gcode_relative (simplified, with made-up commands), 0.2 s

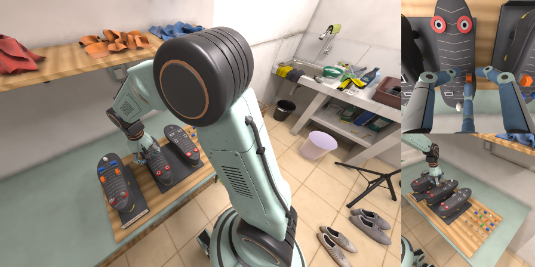R 444 159 188, 1 1 -100, 49 87 1, 30, tips 0 -24 146, 21 12 147, -18 11 143. Base. Camera 34 162 714, 53 -40 -75, -60 -80 0

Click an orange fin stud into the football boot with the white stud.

G91 G1 X0.2 Y0.5 Z3.5 A0.0 B0.0 C0.0 S32.7
M100 (middle) -1.0 0.4 0.9
